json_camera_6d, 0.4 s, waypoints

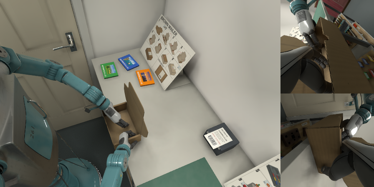R -28 239 943, 58 21 79, -38 -78 49, 3, tips 14 40 122, 20 58 123, 5 59 125. L -105 150 1023, 34 36 87, -65 -58 50, 54, tips 10 -15 124, 19 -85 125, 4 -83 125. Base. Camera 1781, 2 -61 -79
{"right": {"position": [-0.028, 0.239, 0.943], "rotation": [-0.718, 0.585, 0.376, -0.384, -0.784, 0.487], "gripper": 0.003, "thumb": [0.014, 0.040, 0.122], "index": [0.020, 0.058, 0.123], "middle": [0.005, 0.059, 0.125]}, "left": {"position": [-0.105, 0.150, 1.023], "rotation": [-0.682, 0.730, -0.041, -0.648, -0.578, 0.496], "gripper": 0.054, "thumb": [0.010, -0.015, 0.124], "index": [0.019, -0.085, 0.125], "middle": [0.004, -0.083, 0.125]}, "base": [0.000, 0.000, 0.000]}

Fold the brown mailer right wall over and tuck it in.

{"right": {"position": [-0.027, 0.238, 0.942], "rotation": [-0.626, 0.678, 0.386, -0.391, -0.701, 0.596], "gripper": 0.000, "thumb": [0.018, 0.047, 0.119], "index": [0.020, 0.054, 0.123], "middle": [0.004, 0.054, 0.123]}, "left": {"position": [-0.110, 0.155, 1.038], "rotation": [-0.693, 0.719, -0.046, -0.649, -0.595, 0.473], "gripper": 0.056, "thumb": [0.015, -0.011, 0.125], "index": [0.021, -0.082, 0.125], "middle": [0.004, -0.083, 0.125]}, "base": [0.000, 0.000, 0.000]}
